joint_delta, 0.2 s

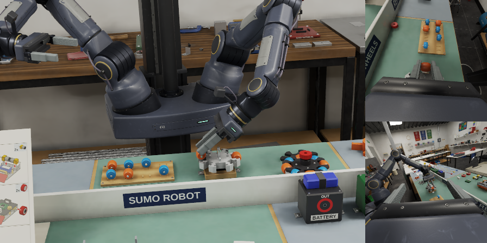R joints -42 -27 -85 104 42 90 74, 306 -362 340, 50 86 -7, 86 -51 -10, 110. L joints 0 54 13 83 25 51 72, 515 -35 79, -14 -75 -65, -98 18 0, 25. Torso joints 524. Base. Camera 1892 -384 717, -91 20 -37, 23 97 -5

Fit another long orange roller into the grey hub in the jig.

L500502500500500499499495 B500500500
